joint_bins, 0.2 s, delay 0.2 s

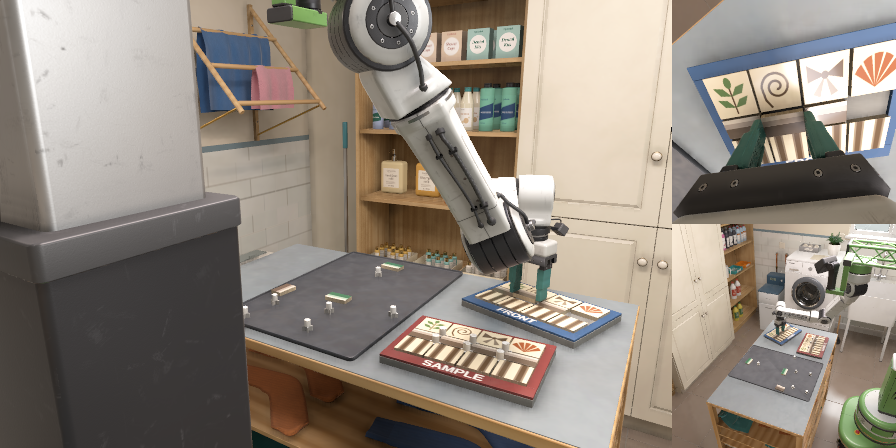R joints 43 31 -60 83 27 -99 -144, 843 -100 45, 0 0 -100, -33 -95 0, 55. Torso joints 600. Base. Camera -271 -338 472, 80 55 -24, 56 -83 -2

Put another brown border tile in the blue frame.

128 128 128 126 128 130 128 190 128 128 128 128
